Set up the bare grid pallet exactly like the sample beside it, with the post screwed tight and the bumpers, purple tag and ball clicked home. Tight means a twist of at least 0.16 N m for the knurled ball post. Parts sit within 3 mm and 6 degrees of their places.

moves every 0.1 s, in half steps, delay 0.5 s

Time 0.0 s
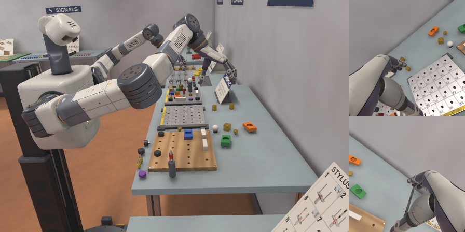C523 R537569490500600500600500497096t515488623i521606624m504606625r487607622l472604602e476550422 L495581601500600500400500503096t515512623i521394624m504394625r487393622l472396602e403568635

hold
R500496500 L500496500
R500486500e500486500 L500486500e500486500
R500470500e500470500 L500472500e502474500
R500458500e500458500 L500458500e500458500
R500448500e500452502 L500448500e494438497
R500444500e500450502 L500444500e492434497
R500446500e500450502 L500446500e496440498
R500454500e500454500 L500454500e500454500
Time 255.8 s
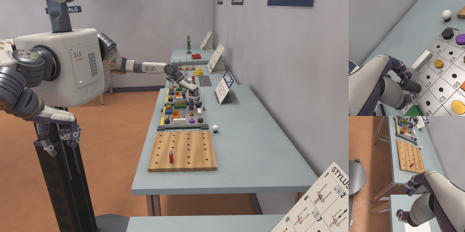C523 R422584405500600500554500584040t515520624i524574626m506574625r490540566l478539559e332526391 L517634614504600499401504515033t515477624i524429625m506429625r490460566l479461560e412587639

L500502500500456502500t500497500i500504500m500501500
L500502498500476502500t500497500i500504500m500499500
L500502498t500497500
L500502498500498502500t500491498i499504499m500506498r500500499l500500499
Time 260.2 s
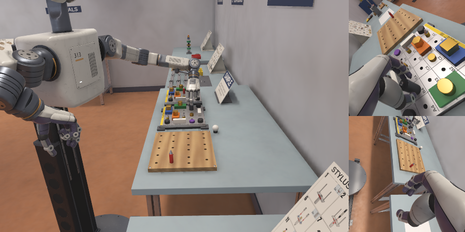C523 R422584405500600501554499584040t515520624i524574626m506574625r490540566l478539559e332526391 L517634614499600497503503600033t515478624i524430625m506429625r490459562l478460557e444565643

L498498502500422500500r500501501
L500500498500422500500
L501500496500420500500e446528496
L501500496500420498500e444578474
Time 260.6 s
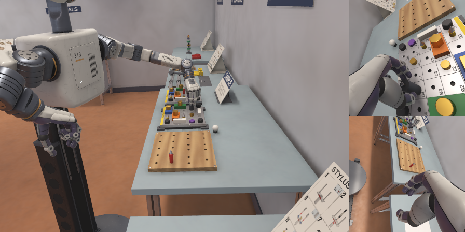C523 R422585405500600501554500584040t515520624i524574626m506574625r490540566l478539559e332526391 L517634613501600497461503592033t515478624i524430625m506429625r490459565l479460559e431566647

L502500498500418498500e452604458
L502500500500410500500
L502502500500402500500e492594445
L504500499502398500500
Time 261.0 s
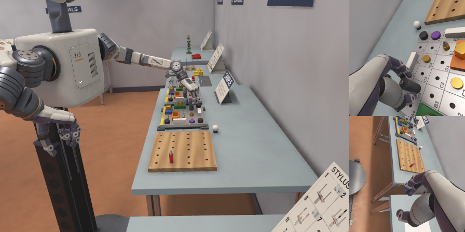C523 R422584405500600500554500584040t515520624i524574626m506574625r490540566l478539559e332526391 L517634614502600498419503558033t515478624i524430625m506429625r490460566l478461560e419568647

L504500497502398500500t500495500i500504500m500505500
L504500499502410502500
L502502500500428502500t500495500i500504500m500505500
L500502500500454502500t500496500i500504500m500501500
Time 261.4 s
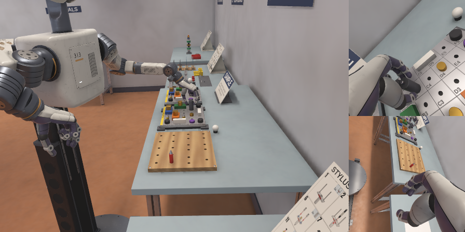C523 R422584405500600500554500584040t515520624i524574626m506574625r490540566l478539559e332526391 L517634614503600499400503501033t515478624i524430625m506429625r490460566l478461560e412588638

L498502498500474502500t500496500i500504500m500499500
L498502498500488502500t501494498i500502499m500504498
L500502500500496502500t502481493i499508497m499512495r500500498l501499498
L500502500t504470487i498515494m499519492r500500497
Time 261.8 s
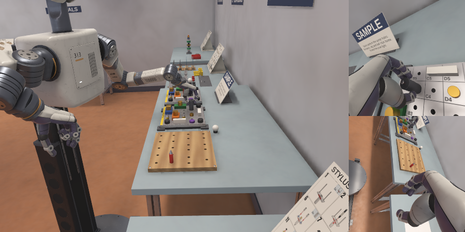C523 R422584405500600500554500584040t515520624i524574626m506574625r490540566l478539559e332526391 L518633614504600502420504440025t515473624i524433625m506433625r490460566l478461560e420603626

Lt504468485i497516494m499519492r500500497l501499497
Lt503475490i498513496m500515494r500500497
L500500500500504500500t502478492i498511497m500513495r500500497l500500498
L500500500500510500500t502479492r500500497l500500498
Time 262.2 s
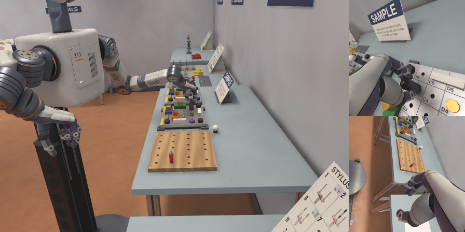C523 R422584405500600500554500584040t515520624i524574626m506574625r490540566l478539559e332526391 L518634614503600502432504427021t515470624i524435625m506433625r490460566l478461560e423605623

L500500500500524500500t502480493i498510497r500500497l500500498
L498500500500542500500t501481493m500512495r500499497l500499498
L498500500500566500500t501482494i498509497m500511496r500499497l500499498e459450552
L498502500500588500500t501483494l500499498
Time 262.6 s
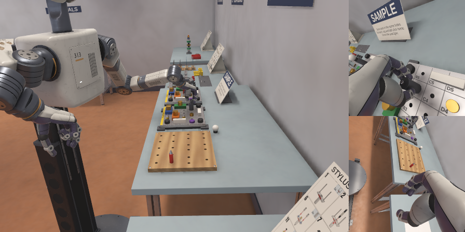C523 R422584405500600501554500584040t515520624i524574626m506574625r490540566l478539559e332526391 L518634614503600502432504427018t515468623i524436624m506435625r490460562l479460556e423605623

L498502500500598500500t501480493i498510497m500512496r500499498l500499498
L496502501500602500500t502476491i498512496m500514494
L498502500498598500500t502473489i498514495m500516493r500498499
L498502500498592500500e522414543
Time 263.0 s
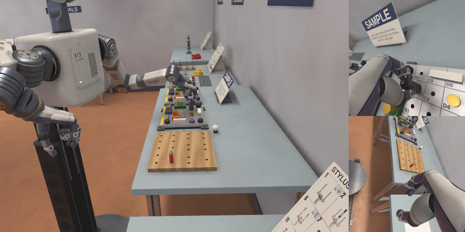C523 R422584405500600501554500584040t515520624i524574626m506574625r490540566l478539559e332526391 L518634614503600502418504444018t516469623i524436625m505435625r490459558l478459553e417599629

L498500500498586500500
L500500500500584500500
L500500500500586500500e551492499
L500500500498592500500
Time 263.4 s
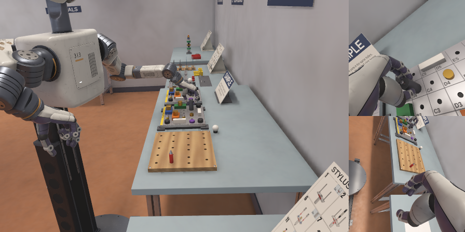C523 R422584405500600501554499584040t515520624i524574626m506574625r490540566l478539559e332526391 L517634614503600500400503508018t515468623i524436625m505435625r490458556l478458551e414581642

L500502500498598500500t503474490i498512496m501515494
L500500500498598498500
L500500500500590500500t502475490i498511496m500514494
L500500498500586500500t502476491i498510497m499513495
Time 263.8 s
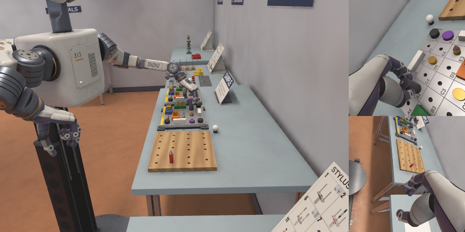C523 R422584405500600500554500584040t515520624i524574626m506574625r490540566l478539559e332526391 L517634614502600498423503564018t515469623i524437624m505435625r490457556l478458551e422572646

L500500498500590500500t502477491e581532455
L500502498500594500500t502477492
L500500498502588502500t502478492
L500500498502576502500t501481494i499508498m500510496
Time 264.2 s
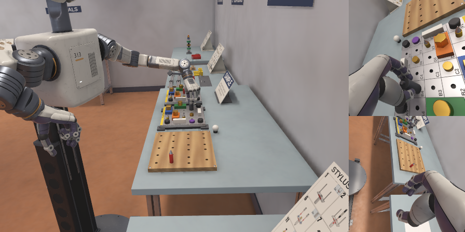C523 R422584405500600500554500584040t515520624i524574626m506574625r490540566l478539559e332526391 L517634615501600496479504598018t515469624i524437624m506435625r490457556l478458551e439571643

L499500496502552502500t500492498i499503499m500504499e540498474
L500500498500530500500t500501500i500499500m500499500
L500500498500510500500t500502500i500497500m500497500e508490499
L500502498502492500500t499504500i500495500m500495500e498488509
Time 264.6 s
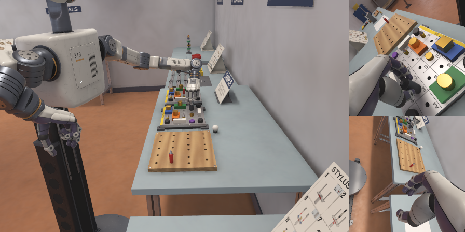C523 R422584405500600500554500584040t515520624i524574626m506574625r490540566l478539559e332526391 L518634615499600496540504591018t515470624i523437624m505436625r490457556l478458551e454576634

L500502498502470500500t499505500i500494500m500494500r500501504l501502502
L498502500500450500500t499505500m501497500l500501502
L498500500500432500500t500502500i500498501m501499500r500503504l501502505
L498500502500422500500r500501505l500500504e437476544
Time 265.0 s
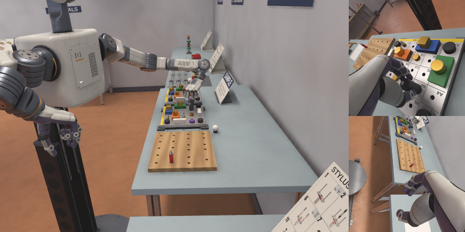C523 R422584405500600500554500584040t515520624i524574626m506574625r490540566l478539559e332526391 L518634615497600497567504574022t515472624i523436625m505435625r490457556l478458551e460576631

L498498500500420500500r500501505l500501502
L498498500500424500500r500500504l500500502
L502498498500430498500e439468534
L501500496500432498500e433506521
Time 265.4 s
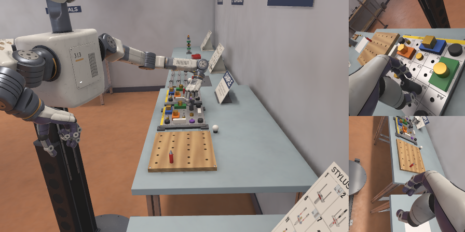C523 R422585405500600501554500584040t515520624i524574626m506574625r490540566l478539559e332526391 L518634614498600497547504588033t514477624i523430625m506429625r490458559l478460553e453573636

L500502498500422498500r500500501l500500502e417536511
L498502500500412500500
L498498502500412498500
L500498498500412498500e430514505
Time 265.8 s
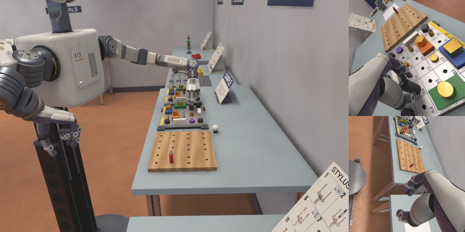C523 R422584405500600501554499584040t515520624i524574626m506574625r490540566l478539559e332526391 L517634614499600497495503600033t515477624i523430626m506429625r490460565l478460557e441565644

L500500498500414498500e435548488
L502500498500416500500l501501500e445566476
L502500498500414500500
L502500498500408500500e477568464
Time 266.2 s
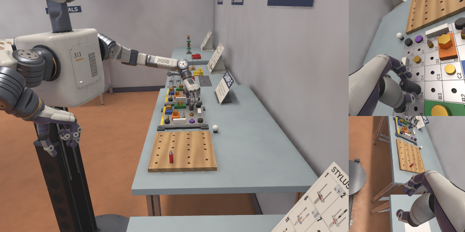C523 R422584405500600500554500584040t515520624i524574626m506574625r490540566l478539559e332526391 L517634614501600497442503582033t515477624i523430626m506429625r490460566l478460559e425570646

L502502498500404500500
L504500497500398500500
L504500497502398500500t500496500i500506500m500505500
L504502497502408502500
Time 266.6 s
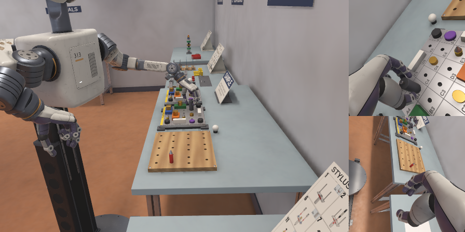C523 R422584405500600500554500584040t515520624i524574626m506574625r490540566l478539559e332526391 L517634614503600498406503535033t515477624i523430626m506429625r490460566l479461559e414580642

L502502498500426502500t500496500i500506500m500505500
L502502498500450502500t500496500m500505500
L500502498500472502500i500501500m501500500
L498502500500488502500t500499500i500502499m500501499
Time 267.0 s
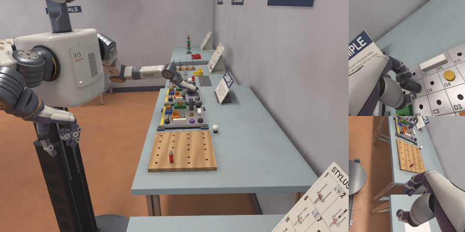C523 R422584405500600500554500584040t515520624i524574626m506574625r490540566l478539559e332526391 L518634614504600500405504468032t515477624i523430626m506430625r490460566l479461559e415597631

Lt501490497i499508498m500507497r500500499l500499499
Lt502478493i498514496m499514495r500500497l500500498
Lt503471488i497518494m499517493l501500497
Lt503473489i497516494m499515494r500500497l501500497
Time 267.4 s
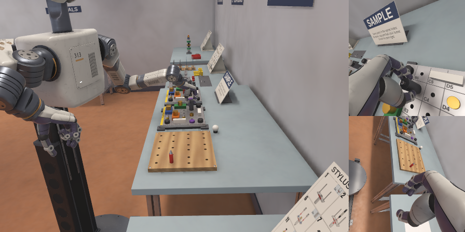C523 R422584405500600500554500584040t515520624i524574626m506574625r490540566l478539559e332526391 L518634614504600502430504429022t515472624i524436626m506434626r490460566l479461559e422605623

L498500498500504502500t502475491i498514495r500500497
L498500500500510502500t502478492i498513495m500513495r500500497l500500498
L496500501500522500500t502480493i498512496m500512496r500500497l500500498
L496500501500542500500t501483495i498510497m500510497r500500497l500500498
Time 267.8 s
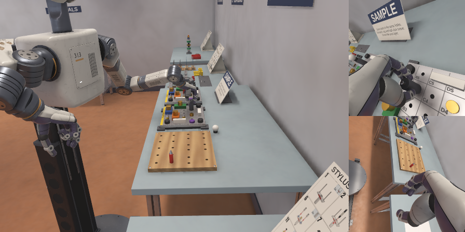C523 R422584405500600501554500584040t515520624i524574626m506574625r490540566l478539559e332526391 L518634614503600502432504427018t515470624i524438626m506435625r490460564l479461558e423605623

L496502501500564500500t500485495i498509497l500499498
L496502501500586502500t499487496i498508497m500508497r499499498l500499498
L496502501500600500500t499489497i498508498e462410572
L496502501500604500500m500507497r500499499l500499499
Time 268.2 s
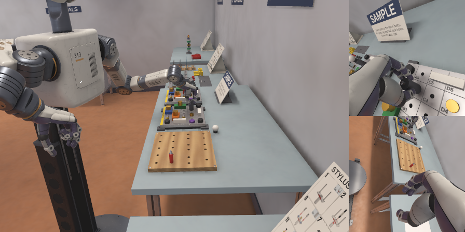C523 R422584405500600501554500584040t515520624i524574626m506574625r490540566l478539559e332526391 L518634614503600502429504430018t516469624i524439625m506435625r491460561l479461555e421604624

L496502501498600500500t496487496i499510497m500508497r500499499
L496502499498594500500t493488496l500499499e520416543
L498502498498588500500r500499499
L498500498498570498500t492489496i498510497r500499499
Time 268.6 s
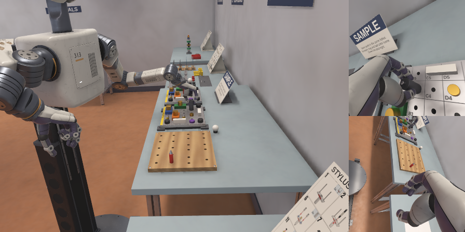C523 R422584405500600501554499584040t515520624i524574626m506574625r490540566l478539559e332526391 L518634614503600501405503470018t518469624i524437626m506435626r490460558l479460552e414592635

L500498502500548498500t492488496m501510496r500498499
L501498504500534498500
L503498506500530498500i499503499
L503498508500530498500t491490496i499502499
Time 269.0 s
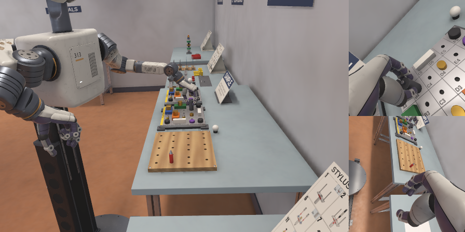C523 R422584405500600500554500584040t515520624i524574626m506574625r490540566l478539559e332526391 L517634614502600499407503536017t519468623i525439625m505435625r490459557l478459551e417575645

L503498508500530500500t491492497m500508497
L503498506500530500500
L505500505500546500500t490493498
L505500507500572498500m499509497
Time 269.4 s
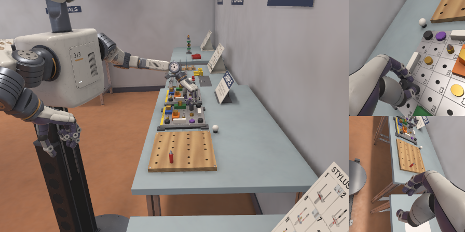C523 R422585404500600501554499584040t515520624i524574626m506574625r490540566l478539559e332526391 L517634613502600497423503564014t519467623i524443624m507435626r490457556l478458551e420574645

L510498508500588498500i501500500
L512498510500590498500t496494498i500503500
L512498510500586498500t495497499i500502500m500507498
L512498508500590498500t493500500i500501500m500506498
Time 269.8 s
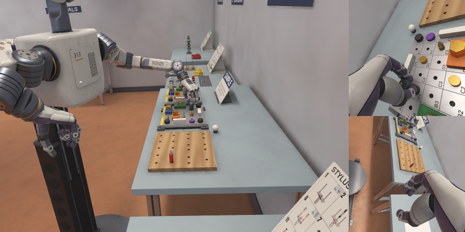C523 R422585404500600501554499584040t515520624i524574626m506574625r490540566l478539559e332526391 L516634613501600497438503579012t520466623i523443624m507435625r490457556l478458551e425574645

L511498506500594498500t491504501i500499500m500504499
L511496504500590498500t490506502i500498501m500503499r499501502l500500502
L513496502500576500500t492508503r500502502
L512496500500554500500t492510503i500497501m500501500r500502502l500500502e548494473
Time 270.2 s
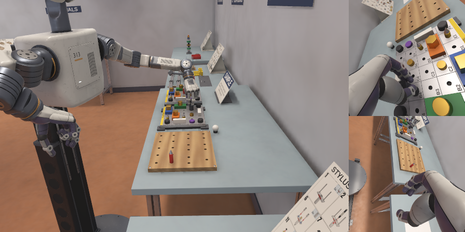C523 R422584405500600501554500584040t515520624i524574626m506574625r490540566l478539559e332526391 L516635614499600496492504600005t524461622i523445624m506437625r490457556l478458551e442573641

L512498498500534500500t491512502i500493500m500497500r500501504l500500503e530486486
L508498499500512498500t491512501i501488500m500494500r500501504l500501504e512486500
L504500497500496498500t493508500i500489500m500494499e501488506
L500498500500474500500t496505500r500502503e485486517
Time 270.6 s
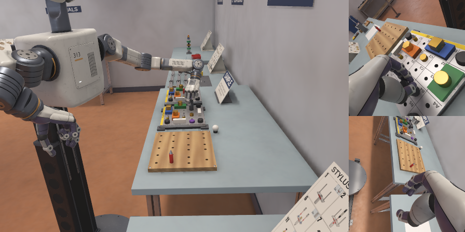C523 R422584405500600500554500584040t515520624i524574626m506574625r490540566l478539559e332526391 L516634615498600497551504586005t525460622i523443625m507437625r490457557l478459552e456577632

L498498500500454500500t498502500r500501503l500500502
L498500500500434500500e450486538
L498500500500420500500r500499503l501501503
L498500500500418498500r500499502
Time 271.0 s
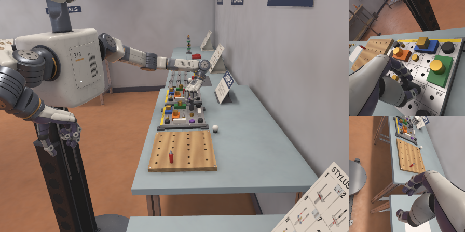C523 R422584405500600500554500584040t515520624i524574626m506574625r490540566l478539559e332526391 L518634614497600497566504575027t517475624i524433625m507432625r490459561l478459556e460574632

L500498500500430498500l501501501
L500498500498444498500
L502498498498448498500e464454525
L501500496500448500500e457482518
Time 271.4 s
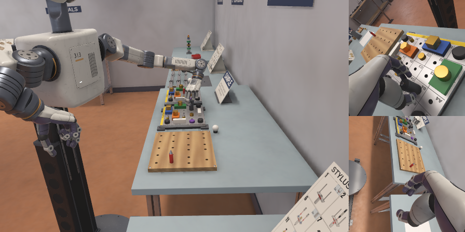C523 R422584405500600501554500584040t515520624i524574626m506574625r490540566l478539559e332527391 L517634614498600497536503593034t515478624i523429625m507429625r490461565l478460558e451571638

L500502498500444500500e441520513
L498502500500438498500e428538509
L498500502500432498500
L500498502500426500500
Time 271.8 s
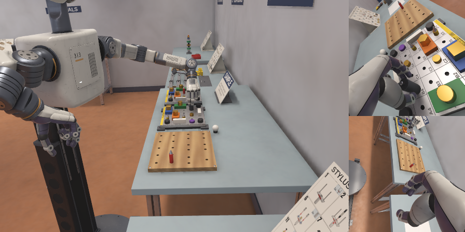C523 R422584405500600501554499584040t515520624i524574626m506574625r490540566l478539559e332526391 L517634614500600497489503599034t515478624i523429625m507429625r490460566l479461560e441560645

L500500500500424500500
L499500496500424500500e452510503
L499500496500426500500e450544491
L500498498500426500500e450586473
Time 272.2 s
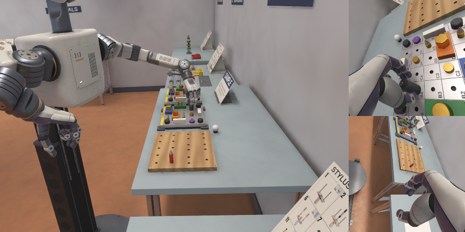C523 R422584405500600501554500584040t515520624i524574626m506574625r490540566l478539559e332526391 L517634614501600497450503587034t515478624i523429625m507429625r490460566l479461560e429564647

L502500500500420500500
L504500499500412500500e480594455
L504502499502404500500
L504502497502398500500
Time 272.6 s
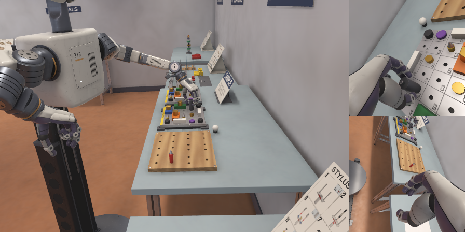C523 R422585405500600501554500584040t515520624i524574626m506574625r490540566l478539559e332526391 L517634614502600498413503550034t515478624i523429625m507429625r490460566l479461560e418567648

L502500500502402500500t500495500i500505500m500504500
L502500500502416500500
L500500500502438502500t500495500i500505500m500504500e544540463
L500502500501462504500t500496500i500505500m500504500
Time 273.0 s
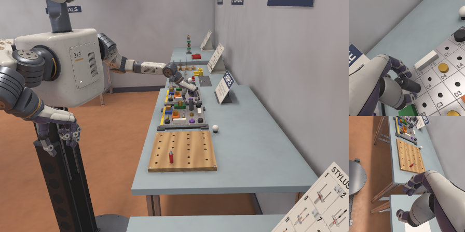C523 R422584405500600500554500584040t515520624i524574626m506574625r490540566l478539559e332526391 L517634614503600499400503494034t515478624i523429625m507429625r490460566l479461560e413587639

L500502500500480502500t500496500m499500500
L498502500500492502500t501492498i500503499m499504499r500500499l500500499
Lt503479493i499509497m499510496r500500497l500500497
Lt503473489i498513495m500514494
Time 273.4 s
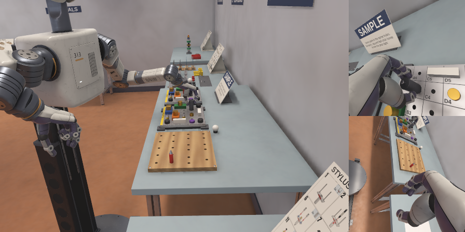C523 R422584405500600500554500584040t515520624i524574626m506574625r490540566l478539559e332526391 L518634614504600502423504437026t515473624i523433625m507432625r490460566l479461560e421600628

Lt503473488i497515494m500515493r500500497l501500497
Lt503473488m499515493r500500497
L500500500500506500500r500500497l501499498
L498500500500514500500i498514495m499515494r500500497l500499498
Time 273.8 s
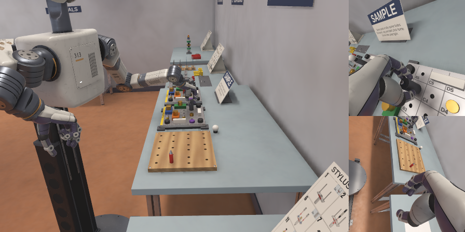C523 R422584405500600500554500584040t515520624i524574626m506574625r490540566l478539559e332526391 L518634614503600502432504427021t515470624i524435625m506433625r490460566l479461559e424602627

L498500502500532500500t503472488r500500497l500500498
L498500502500552500500l500500498
L498500500500576500500t501473488r500499498l500499498
L498500500500594500500t498474490m501513495
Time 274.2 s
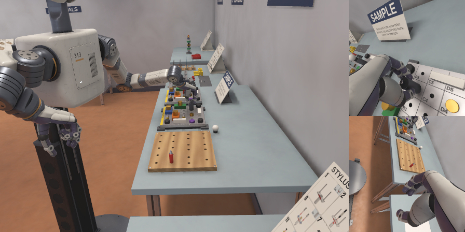C523 R422584405500600501554500584040t515520624i524574626m506574625r490540566l478539559e332526391 L518634613503600502431504428018t515468623i523437624m505434624r490460561l479460555e423602627

L498500498498602500500t495475490m501511495r500499499l500499499
L497500496498600500500t492476490r499499499l500499499
L502500498500488500500t489477491m501510496e501512492
hold
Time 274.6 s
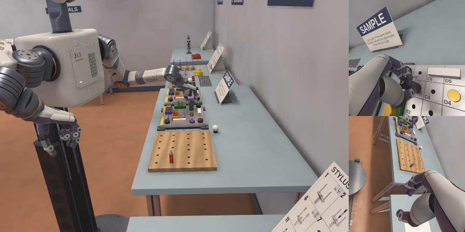C523 R422584405500600501554499584040t515520624i524574626m506574625r490540566l478539559e332526391 L518634614503600502411503455017t521468623i524436625m505436624r490460558l479460552e417595633

Lt489479491i498512496m500513495r500499499
hold
hold
L499500506500508500500t493478491i498508497r500499499
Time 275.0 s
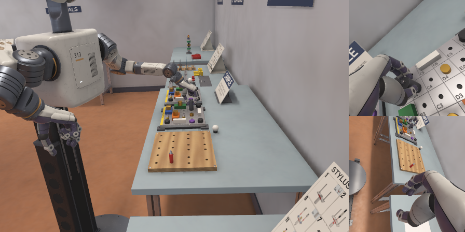C523 R422584405500600500554500584040t515520624i524574626m506574625r490540566l478539559e332526391 L517634614502600500400502502015t523466623i524437624m505435624r490459557l478458551e414582642

L499500506502514500500t494472487i497511496m500517492
L499500506502518500500t494471486i497513495r500499500
L499500506500520500500t494468485i498516494m500520491
L499500506500520500500
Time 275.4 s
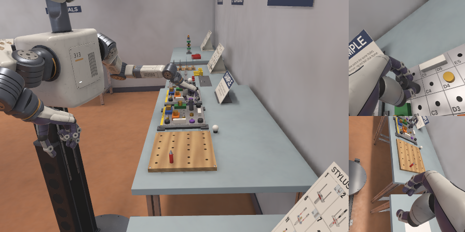C523 R422584405500600501554500584040t515520624i524574626m506574625r490540566l478539559e332526391 L518634613503600500401503483016t518468623i524439624m505434625r490458556l478458551e414587638

L501500506500518500500t492469485
L501500506500514500500
L501500506500510500500t490470486i496514495m501519492
L500500502500500500500t489471486m501518492
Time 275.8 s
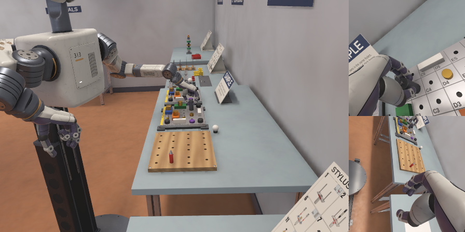C523 R422585405500600501554499584040t515520624i524574626m506574625r490540566l478539559e332526391 L517634613503600500400503495015t519467623i524438624m505435625r490457556l478458551e413584640

hold
hold
Lt488471486i498513495m499517492
hold
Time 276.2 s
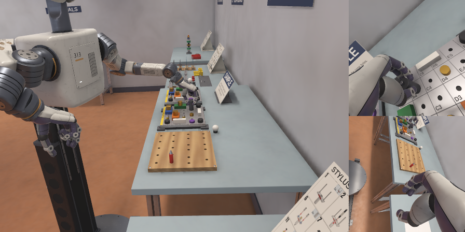C523 R422585405500600501554499584040t515520624i524574626m506574625r490540566l478539559e332526391 L518634613503600500400503505014t520466623i525439624m506435625r490457556l478458551e413582642

Lt489475489i498511496m499515494
Lt495489497i499505499m500507498
Lt500501500i500499500m501500500
L498500502t500503500i500497500m501497500
L498500502t499504500i500495500m501495500
Lt497509500i500492500m500493499r500502503l501502502
Lt496508501i499491501m500495500r500503504l500501503
Li499495500m500499500r500502507l500502506
